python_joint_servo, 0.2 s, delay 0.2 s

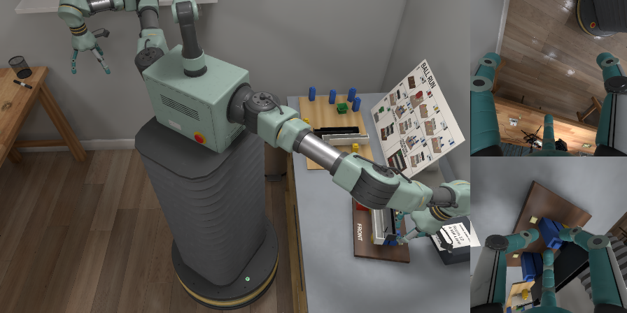R joints 86 104 -114 65 -101 104 -12, 112 -689 88, -16 35 -93, -40 84 38, 36, tips 0 -25 146, 23 13 146, -23 13 147. L joints 99 41 72 115 -61 -120 -27, 49 606 280, 0 0 -100, 0 -100 0, 142, tips 0 82 147, 71 -41 147, -71 -41 147. Torso joints 420. Base. Camera -608 -653 1170, 49 42 -77, 58 -81 -7
right.servo_j([1.509, 1.819, -1.992, 1.140, -1.759, 1.816, -0.213])
right.gripper.move(0.036)
right.move_thumb(0.000, -0.025, 0.146)
right.move_index(0.023, 0.013, 0.146)
right.move_middle(-0.023, 0.013, 0.147)
left.servo_j([1.736, 0.716, 1.262, 2.013, -1.059, -2.093, -0.478])
left.gripper.move(0.142)
left.move_thumb(0.000, 0.082, 0.147)
left.move_index(0.071, -0.041, 0.147)
left.move_middle(-0.071, -0.041, 0.147)
torso.move(0.420)
base.move(0.000, 0.000, 0.000)

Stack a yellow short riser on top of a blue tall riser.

right.servo_j([1.459, 1.849, -1.685, 1.229, -1.942, 2.049, -0.260])
right.move_index(0.022, 0.013, 0.146)
right.move_middle(-0.022, 0.012, 0.147)
